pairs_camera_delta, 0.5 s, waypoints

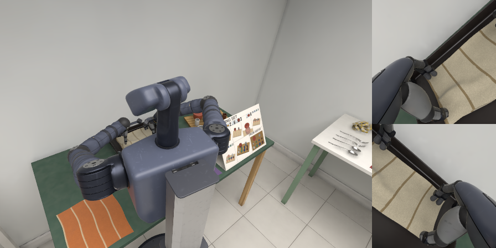R -249 47 1434, -10 78 62, -68 -51 53, 63, tips 15 7 124, 24 85 126, 7 85 126, -10 40 66, -22 39 59. L -407 94 1354, -8 80 60, 54 54 -65, 68, tips 15 -6 125, 23 -88 126, 6 -90 126, -10 -40 66, -22 -39 60. Base. Camera 1760, 7 -80 -59

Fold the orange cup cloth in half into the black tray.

R: position x=-32 y=-12 z=-107 rotation rx=-0.9 ry=+4.5 rz=+2.2 grip=-1 thumb thumb_x=+0 thumb_y=+1 thumb_z=+0 index index_x=+0 index_y=+0 index_z=+0 middle middle_x=+0 middle_y=+0 middle_z=+0 ring ring_x=+0 ring_y=+0 ring_z=+0 little little_x=+0 little_y=+0 little_z=-1 | L: position x=-45 y=-20 z=-101 rotation rx=-0.6 ry=+7.5 rz=+5.3 grip=-6 thumb thumb_x=+1 thumb_y=-3 thumb_z=+0 index index_x=+0 index_y=+3 index_z=+0 middle middle_x=+0 middle_y=+4 middle_z=+0 ring ring_x=+0 ring_y=+0 ring_z=+1 little little_x=+1 little_y=+0 little_z=+0 | base forward=+0 left=+0 turn_left=+0.0
